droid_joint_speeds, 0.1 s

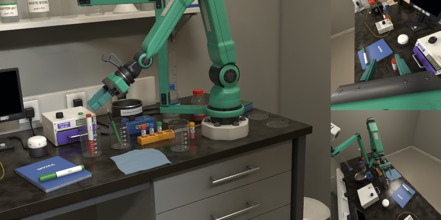R joints 54 6 136 -17 0, 277 -385 1075, 48 -66 -58, -81 -58 0, 51. Camera 1576 219 1445, -93 -26 -27, -26 97 -5

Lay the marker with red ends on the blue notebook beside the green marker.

[0.09, -0.04, 0.09, -0.03, -0.02, 0.54]
